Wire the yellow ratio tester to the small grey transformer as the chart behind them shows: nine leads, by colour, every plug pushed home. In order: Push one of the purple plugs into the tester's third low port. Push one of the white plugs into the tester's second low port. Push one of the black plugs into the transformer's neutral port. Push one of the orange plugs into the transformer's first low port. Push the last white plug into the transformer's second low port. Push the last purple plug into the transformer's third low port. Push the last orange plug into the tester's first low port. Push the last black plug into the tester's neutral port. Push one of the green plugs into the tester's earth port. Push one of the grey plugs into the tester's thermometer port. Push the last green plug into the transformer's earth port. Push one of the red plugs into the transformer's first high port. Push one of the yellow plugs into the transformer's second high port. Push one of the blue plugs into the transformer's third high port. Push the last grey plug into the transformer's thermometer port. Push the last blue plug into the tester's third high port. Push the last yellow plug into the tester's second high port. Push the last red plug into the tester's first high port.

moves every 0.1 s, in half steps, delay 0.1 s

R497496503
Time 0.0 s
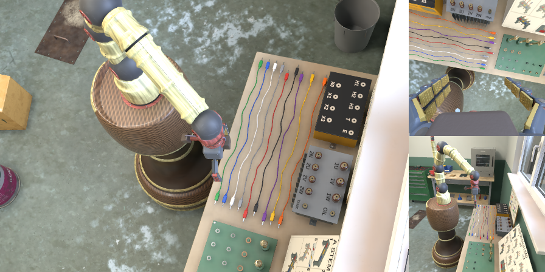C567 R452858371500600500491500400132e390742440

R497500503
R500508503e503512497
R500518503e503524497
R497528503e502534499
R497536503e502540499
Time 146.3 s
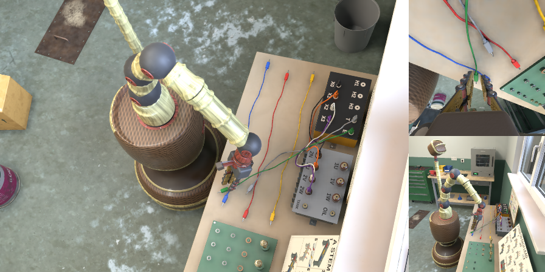C567 R450935371465591478536492407019e412801431

hold
R496498501
R492502499500502500500
R482506497500504500500
R476512497498506501500
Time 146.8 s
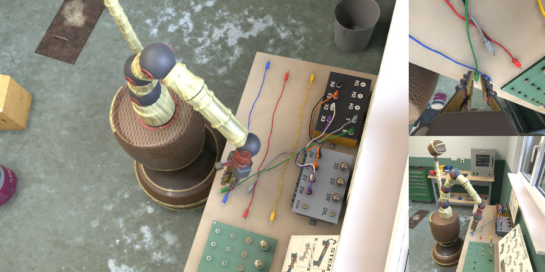C567 R449936371465591479535492407019e412801431

R481516496
R487518498500502500481
R494512500
R496504501
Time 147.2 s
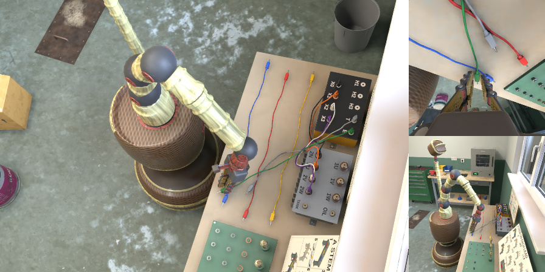C567 R445940370464591480533492406019e413802429

hold
R498498501
hold
hold
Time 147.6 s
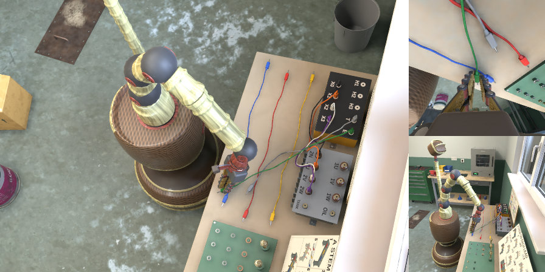C567 R445941370464591479533492406013e413802428

hold
hold
R498496501
R498492501
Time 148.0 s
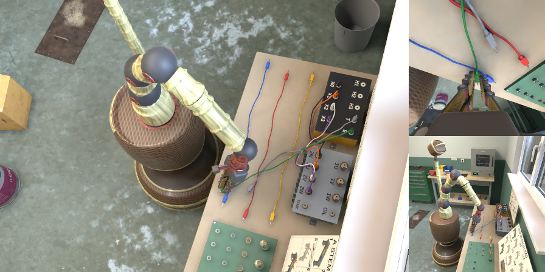C567 R445941370464591480533492406012e413802428

R498478501
R504462499505502496500
R523446491515504490500
R546436477529508481500
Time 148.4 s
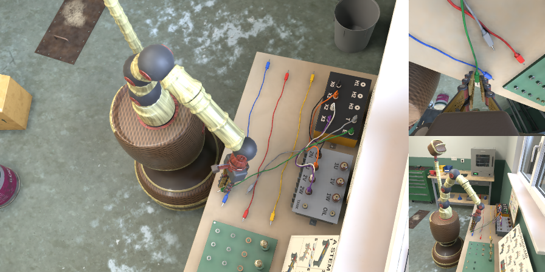C567 R446935369466592482532493405012e411801429

R568434463541510471500
R586436453547512460500
R594438450545512448500
R595438451540514440500
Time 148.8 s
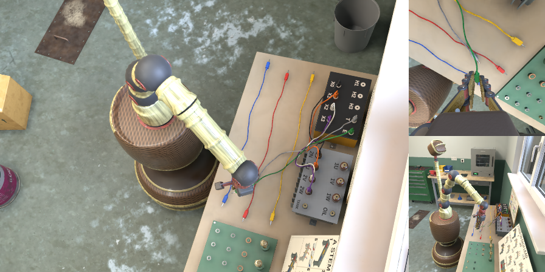C567 R463922361489599513525515405012e409802421

R593438455530514433500
R590440458520516428500
R588444462509518424500
R588452465501522423500
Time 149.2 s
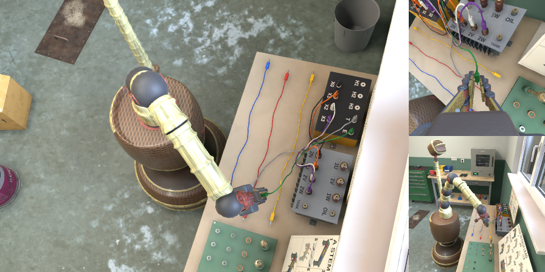C567 R483909351537587531526522406012e406805410

R589464472493524427500
R587478476488526434500
R580498482486522449500
R569516492487518466500
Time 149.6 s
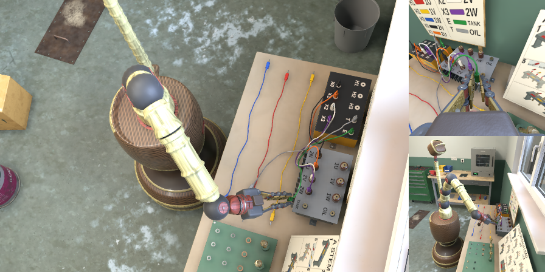C567 R502903345579559517517506402012e402806409

R551520499493510482500
R534518503
R517508504499502498500
R505502503
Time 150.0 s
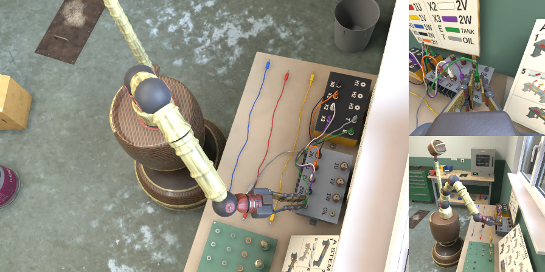C567 R513908344586550510512500401012e407809407

hold
Re508500488
hold
hold
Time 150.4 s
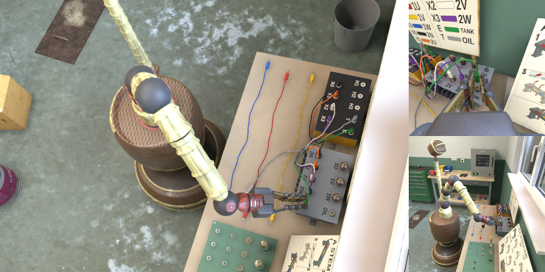C567 R513908344586550510511500401012e408809407

hold
hold
hold
R498500504502500496500
R497504503502500490500
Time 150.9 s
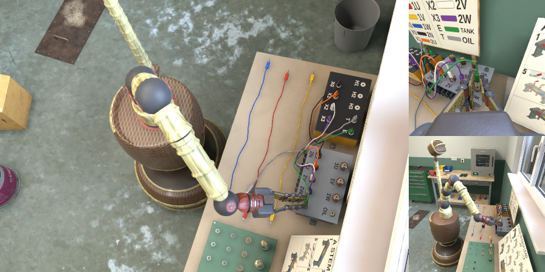C567 R513908344586550510511500401012e408809407

R496508501502500487500
R495506504502500487500
R495506504501500492500
R497506503500500494500
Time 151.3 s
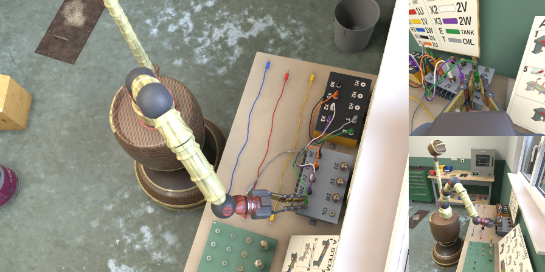C567 R513910345590543511511501401012e408812404

R498506501
R498508501500500497500
R498506504
R498506504
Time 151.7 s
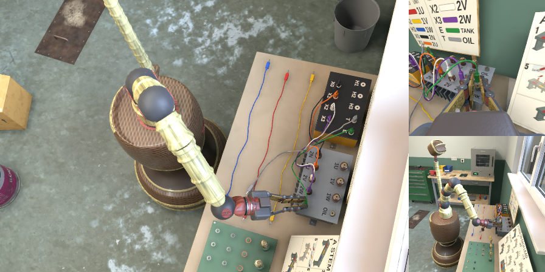C567 R513913344591541511511501401012e409813402

R497506503
R498508501
R500510503
R498512504
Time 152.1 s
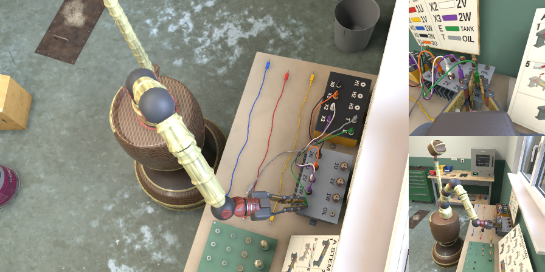C567 R513914344591540511511501401012e409814401

R498514504
R500514503
R498512504
R498516504
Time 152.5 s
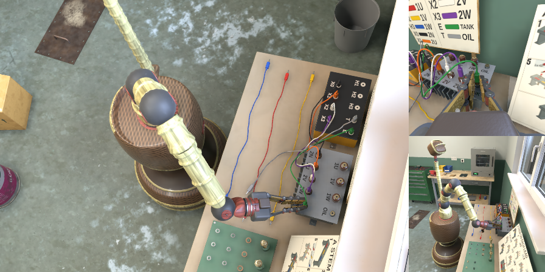C567 R513916344591539510511500401012e410815400

R498520504
R500522503
R500520503
R498524504
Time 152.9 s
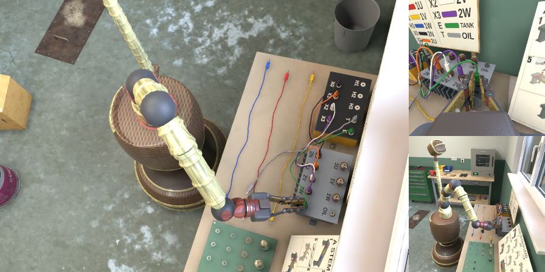C567 R513917344592539511511500401012e410817399

R500528506
R500498503500500503500
hold
hold
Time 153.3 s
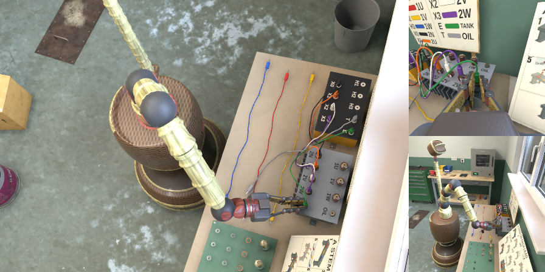C567 R513918344592538511511501401012e411817399

hold
hold
hold
R497496503500500500500
hold
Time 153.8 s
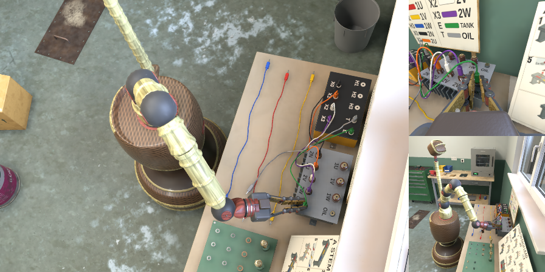C567 R513917344592539511511500401012e410816399

hold
hold
R497496503500500500510
R497496503500500500507
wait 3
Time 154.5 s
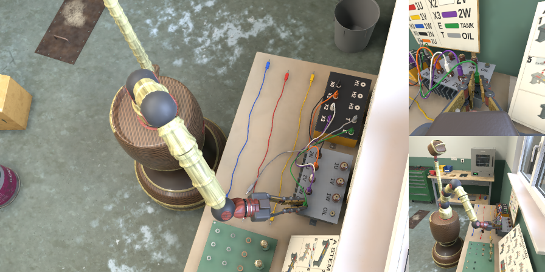C567 R513918344592538510511500401012e410816399

hold
hold
R498496501500500503500
R494494502
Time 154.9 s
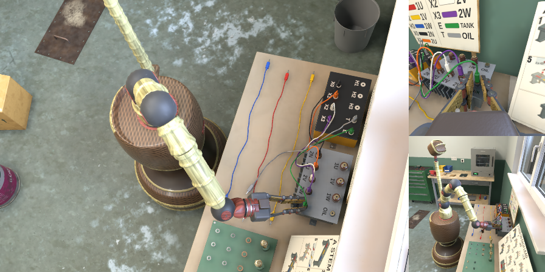C567 R512918344592539511511501401019e410816399

R486484502500498503500
R477476498501492507500
R468462493500480516500
R461456491499468527500
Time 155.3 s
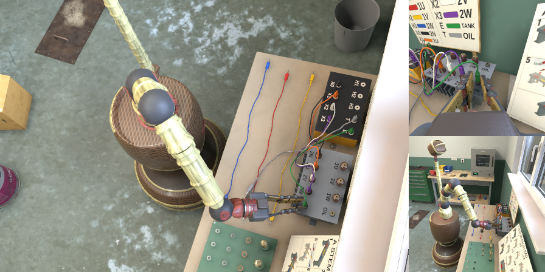C567 R510915344590542513514501401019e408815400

R461458491498456541500
R462466493496448551500
R462486498488446557500
R458504506482446560500
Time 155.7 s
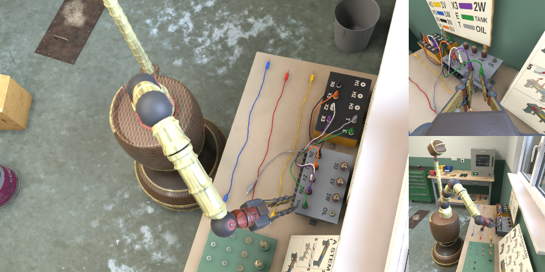C567 R502907342568564536541507409019e409815398

R458516515475450560500
R456526519468452558500
R453530524460454555500
R449532530453456553500
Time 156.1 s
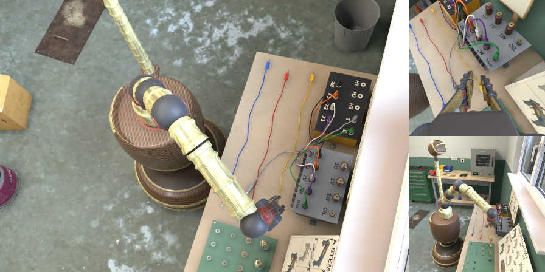C567 R493911344519590538567517428019e419819398

R446534532448458547500
R443538532444458542500
R439542530440458535500
R442544528442462528500
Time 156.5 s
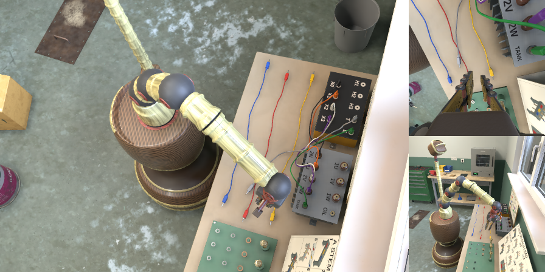C567 R481920350478598502581519444019e424812413

R449548520453470519500
R459550511467478510500
R473544502483488504500
R484532500494494502500
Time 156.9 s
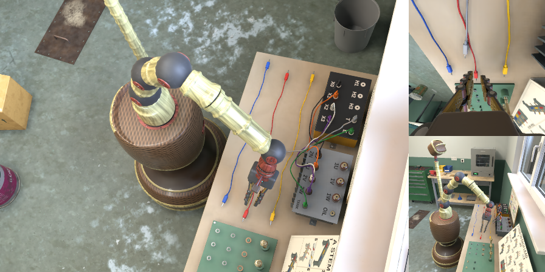C567 R471930353469587463589514457019e423807426

R494516500
R496506501
hold
hold
